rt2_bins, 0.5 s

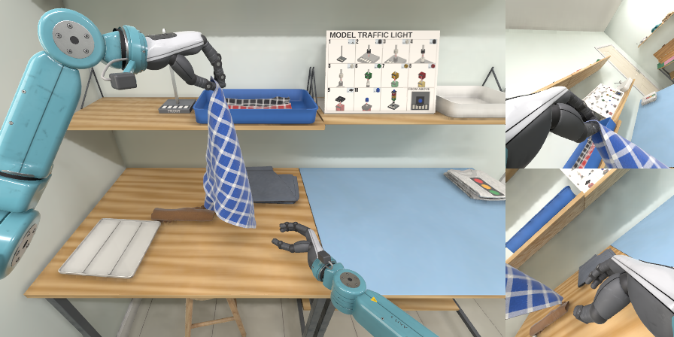R 566 -80 945, 43 89 -18, 89 -45 -9, 46, tips 15 17 124, 21 77 125, 4 78 125. L 588 72 1363, 40 -49 -77, -48 61 -63, 0, tips 15 -43 123, 21 -54 125, 4 -54 124. Base. Head 0 34. Camera 127 0 1478, 83 0 -56, 0 -100 0

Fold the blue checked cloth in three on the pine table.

0 129 141 127 129 137 107 134 128 128 128 128 128 128 128 128 128 128 128 128 128 128 128 255 128 128 128 128 128 128 128 128 128 128 128 128 128 128
